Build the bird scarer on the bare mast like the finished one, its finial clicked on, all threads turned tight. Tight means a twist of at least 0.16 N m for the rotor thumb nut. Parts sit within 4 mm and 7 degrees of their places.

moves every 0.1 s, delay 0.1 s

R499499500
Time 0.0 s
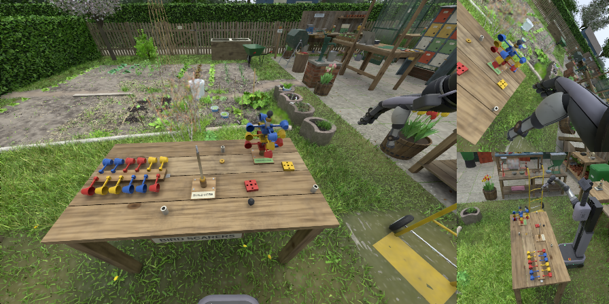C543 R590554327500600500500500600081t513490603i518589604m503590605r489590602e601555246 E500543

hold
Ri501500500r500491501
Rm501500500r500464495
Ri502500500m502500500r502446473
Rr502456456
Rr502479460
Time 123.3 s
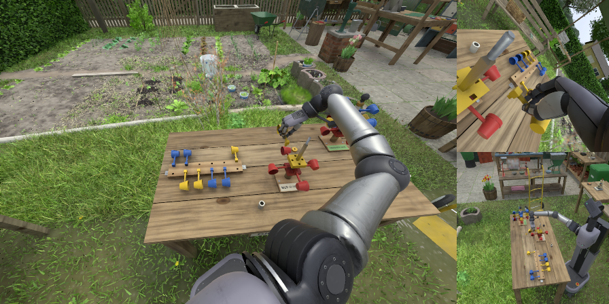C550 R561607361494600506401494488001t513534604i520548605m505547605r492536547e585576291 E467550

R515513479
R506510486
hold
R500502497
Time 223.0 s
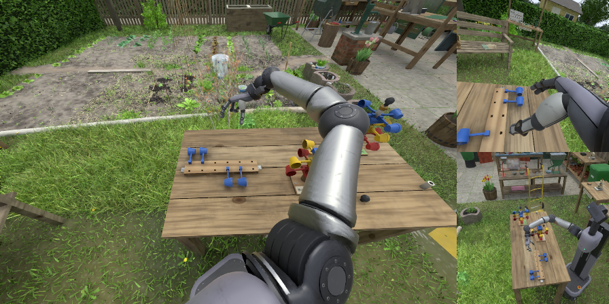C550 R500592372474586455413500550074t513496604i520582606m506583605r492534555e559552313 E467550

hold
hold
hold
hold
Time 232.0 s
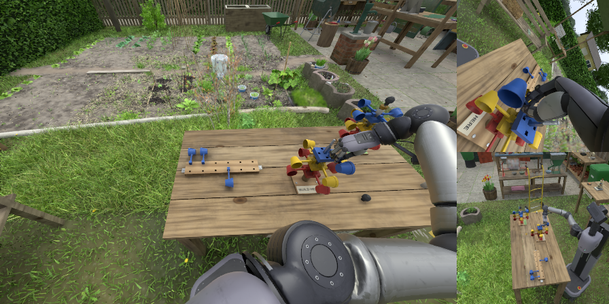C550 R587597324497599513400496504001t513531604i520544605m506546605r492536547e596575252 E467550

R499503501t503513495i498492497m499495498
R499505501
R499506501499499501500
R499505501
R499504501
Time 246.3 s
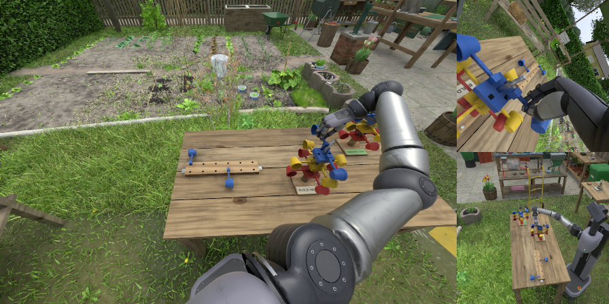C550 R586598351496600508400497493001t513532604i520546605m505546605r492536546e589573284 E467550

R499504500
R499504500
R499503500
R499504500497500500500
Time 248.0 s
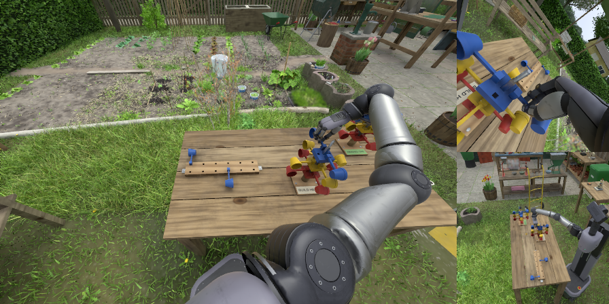C550 R586603352498600499400498493001t513532604i520546605m504546605r492536546e587572288 E467550

Rt500499500i500501500m500501500
Rt500498500i500502500m500502500
R498500500500500499500t500497500i500504500m500503500
Rt500496500i500505500m500504500
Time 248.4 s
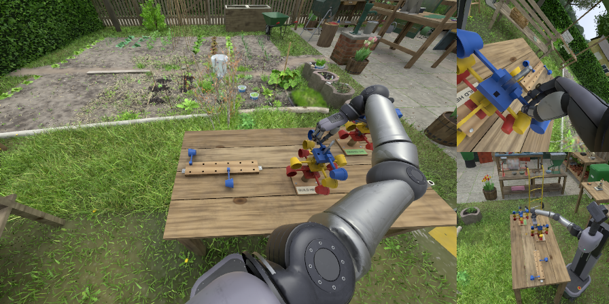C550 R586604352498600497400498493005t513530604i520548605m504548605r492536546e587572289 E467550

Rt500493500i500508500m500508500r500499504
R499499499r500498506
Rm501505500r500498507
Rt500498500
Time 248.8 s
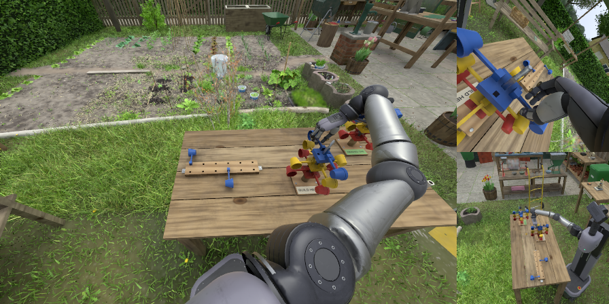C550 R586604352499600497400499493019t513524604i520555605m504555605r492534551e587572289 E467550

Rr500500503
Rt500499500r500500502
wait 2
R499492500
R499485501
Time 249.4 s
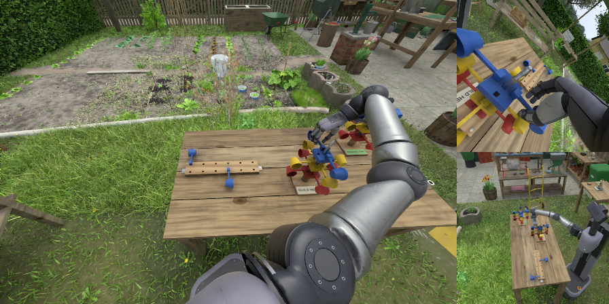C550 R586604352499600497400499493022t513522604i520556605m505556605r492534555e587572289 E467550

R499481502
R497481503
R497483503
R496483504
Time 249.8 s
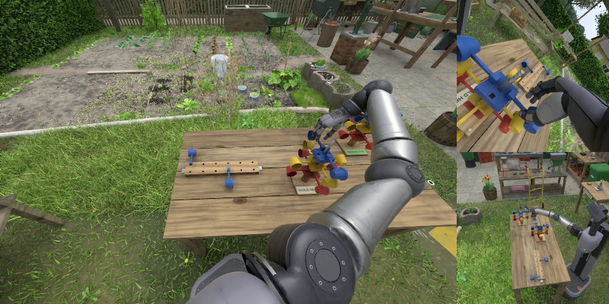C550 R586599352499600497400499493022t513522604i520556605m505556605r492534555e586571291 E467550

R496484504
R487487500501501500500
R472491494502502500500
R452496486503503500500
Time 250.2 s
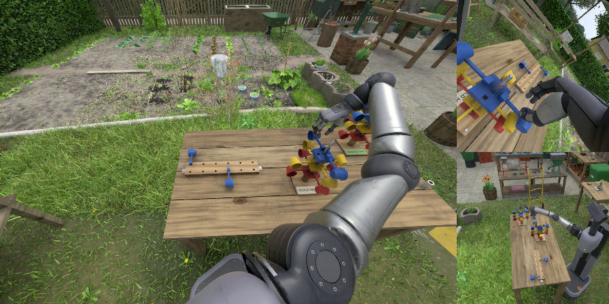C550 R582594353499600498400499493022t513522604i520556605m505556605r492534555e585570291 E467550

R435501479504503500500
R422508476505503500500
R416516476506502501500
R414524480506500501500
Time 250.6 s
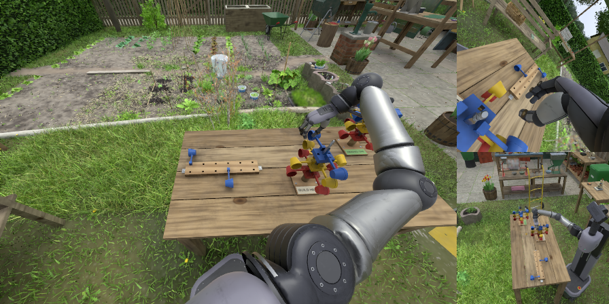C550 R565595349501600502400501496022t513522604i520556605m505556605r492534555e591574281 E467550

R415531484506498502500
R418538489506497501500
R420544493507496501500
R422548495507496501500
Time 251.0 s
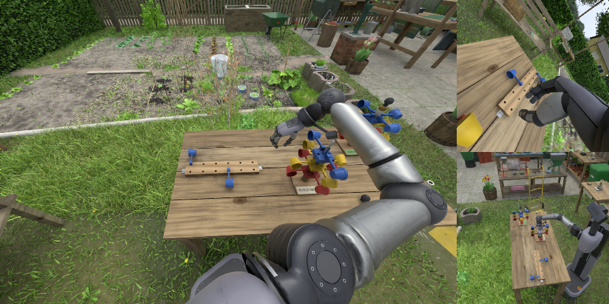C550 R539605344500600509400501495022t513522604i520556605m505556605r492534555e591576279 E467550

R424550496508497501500
R424550495508499501500
R423548492508501501500
R429546490508503501500
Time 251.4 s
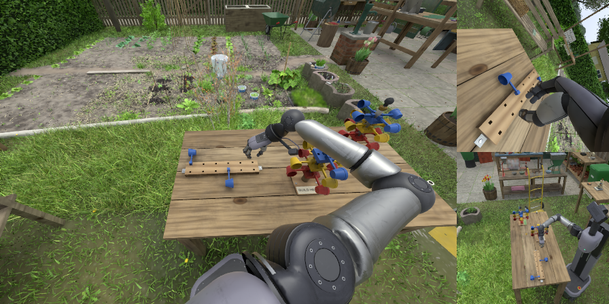C550 R516620344500599516400501492022t513522604i520556605m505556605r492534555e588574287 E467550

R440545490507504502500
R458541492
R474536494
R487527496e492505510
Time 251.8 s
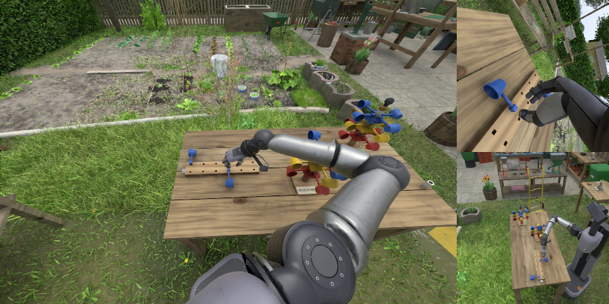C550 R498635341499597523400500496022t513522604i520556605m505556605r492534555e582573296 E467550

hold
hold
hold
hold
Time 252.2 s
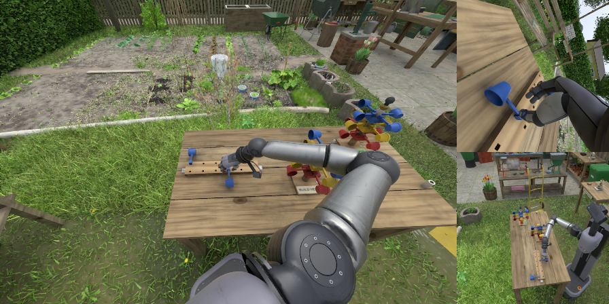C550 R497638341499597523400500496022t513522604i520556605m505556605r492534555e581573298 E467550

R499501500
R500507500
R500515499t500502500i500498500m500498500
R500522499t500504500i500499500m500499500
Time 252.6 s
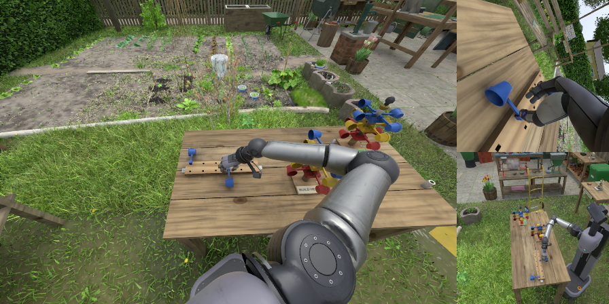C550 R497639341499597523400500496021t513522604i520556605m505556605r492534555e581573298 E467550

R500525498t500502500i500498500m500498500
R500524499t500504499
R499520499t500499500
R499513499t500504499m500498499
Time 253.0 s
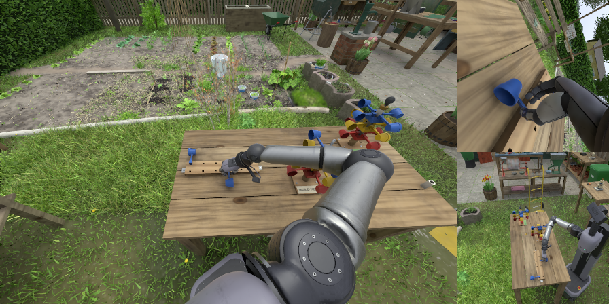C550 R497647341499597523400500496016t513526604i520554605m505554605r492534555e579574300 E467550

Rt501509498i499497499m500496499r500500498
Rt501513496i499495499m500494498
Rt500500501i500498501m500498501r500500501
Rt499498502i501499501m500498501
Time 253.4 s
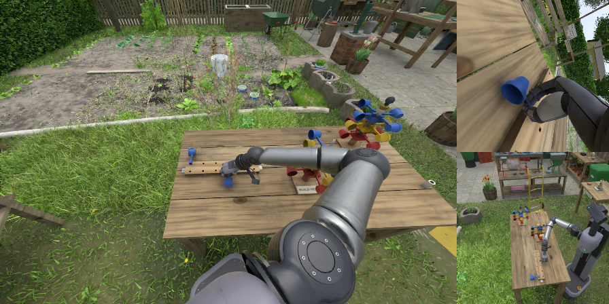C550 R497648341499597523400500496006t513532603i519551605m505550604r492534555e578574300 E467550

Rt500495502i500502501m500502501
Rt500505499i500497499m500497499r500500499
Rt501512496i499494498m499494498r500500497
Rt500503500i500495500m500496500r500501500
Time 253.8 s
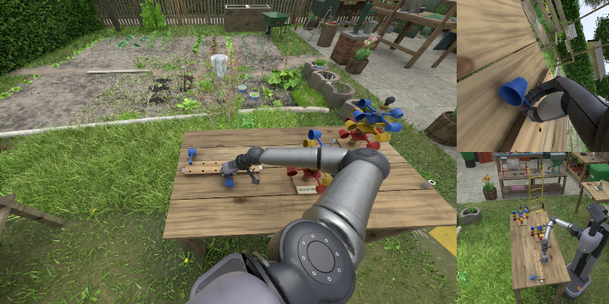C550 R497649341499597523400500496003t513533603i520549605m505549604r492534554e579574301 E467550

Rt500497501i500502501m500501501r500500501
Rt500502499i500500499m500499499r500500501
Rt501509496i499497498m500497497r500500498
Rt501512495i499495498m500495497
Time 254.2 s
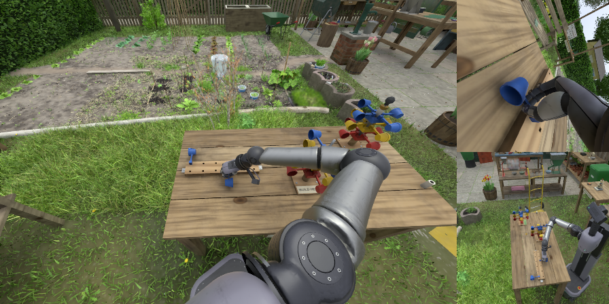C550 R497648341499597523400500496003t513533603i520549604m505548604r492534555e579574300 E467550

Rr500500498
R499495499t501509497r500500498
R499490499m499495498r500500498
R499484500r500500498
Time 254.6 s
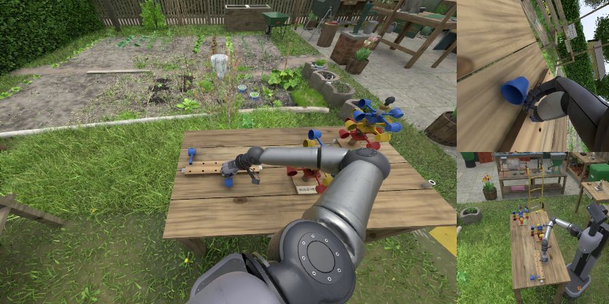C550 R497648341499597523400500496002t513534603i519549605m506548604r492534552e579574300 E467550

R500480500i499495498r500500498
R500477500
R500476499m500495498r500500498
R499481499
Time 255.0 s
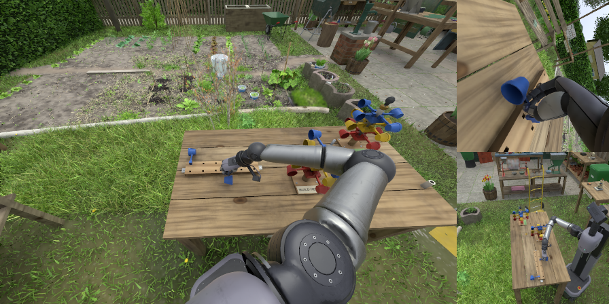C550 R497641341499597523400500496002t513534603i519549604m505548604r492534550e580573298 E467550

hold
Rr500501498
hold
hold
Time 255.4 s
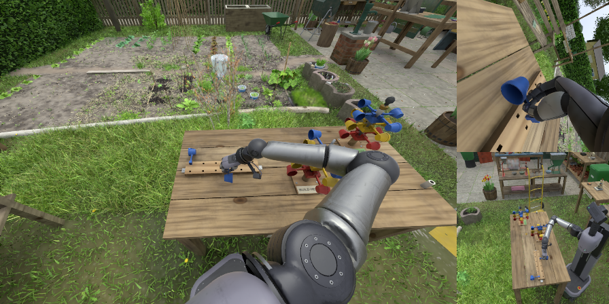C550 R497639341499597523400500496002t513534603i519549604m505548604r492535547e581573298 E467550

R501491500500501500500
R504482499499503500500r500501500
R515472499499510501500
R528467498498519502500
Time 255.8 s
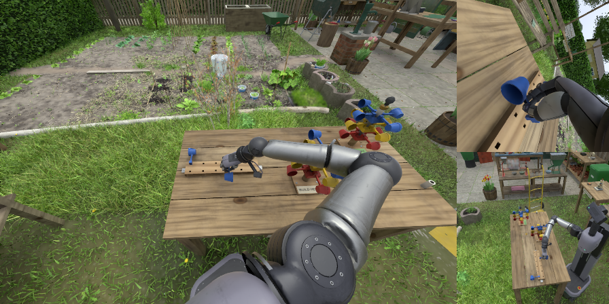C550 R498635341499597523400500499002t513534603i519549604m505548604r492536547e583573295 E467550

R545460498497530504500
R559456497496538505500
R568452498496543505500e529512428
R573451498496546505500
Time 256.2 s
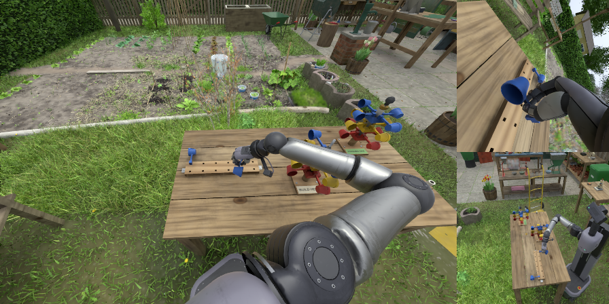C550 R514622340502598519406495534002t513534603i519549604m505548604r492536547e592576278 E467550

R575451498496547504500
R577451498496547503500
R578452498496547502500
R578453498497547502500
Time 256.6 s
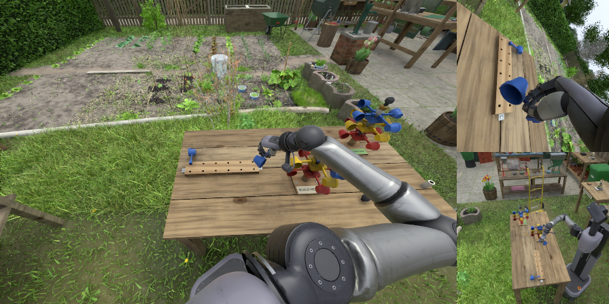C550 R538607340506599513434494575002t513534603i519549604m505548604r492536547e595580259 E467550

R576457496497546501500t500509497
R572463495498544500500
R563476496498536499500
R552489497499527498500
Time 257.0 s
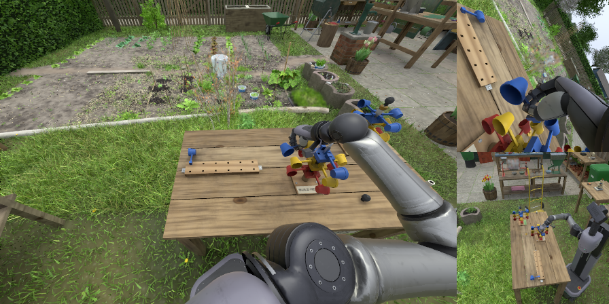C550 R563595338510599506479496598002t513534603i519548604m505548604r492536547e595580251 E467550

R539502499499516499500
R528510499499509499500
R516510500
hold
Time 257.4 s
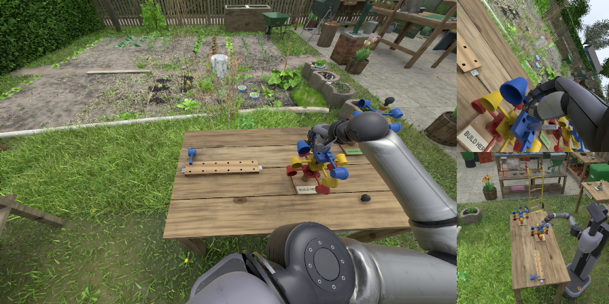C550 R572597337511599504490497599002t513534603i519548604m505548604r492536547e595580247 E467550

hold
hold
R499500500
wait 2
R498500500501500503500
R497500500502499506500t499510496
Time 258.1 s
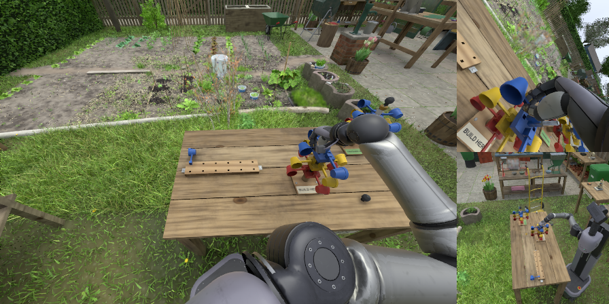C550 R573598337511599504490497600002t513534603i519548604m505548604r492536547e595580247 E467550

R497501500
R498503500501500504500
R498504500500500502500
R499504500
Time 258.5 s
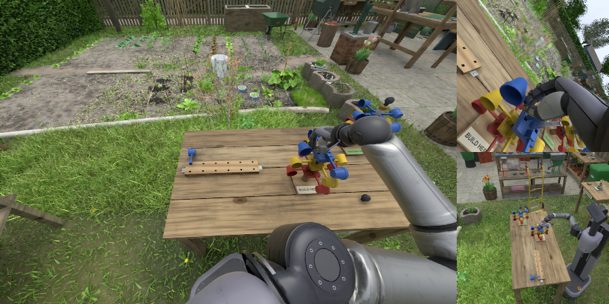C550 R572598337505600505490495599002t512534603i519548604m505548604r492536547e595581245 E467550

R499503500
R499503500
R499505500500500497500
R498506500500500495500
